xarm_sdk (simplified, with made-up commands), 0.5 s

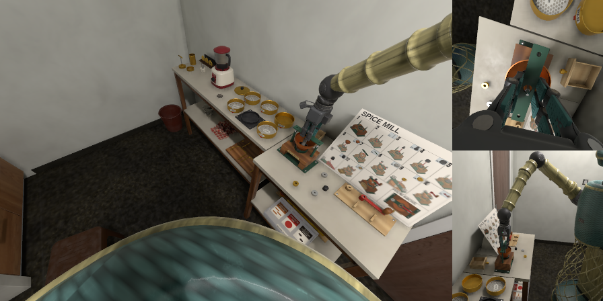R 798 -59 173, 0 1 -100, 88 -47 0, 25. Camera 120 33 730, 58 28 -77, 44 -90 0
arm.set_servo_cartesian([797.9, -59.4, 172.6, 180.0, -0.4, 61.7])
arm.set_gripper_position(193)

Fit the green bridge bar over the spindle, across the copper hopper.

arm.set_servo_cartesian([797.6, -59.4, 160.5, 180.0, -0.5, 61.7])
arm.set_gripper_position(0)
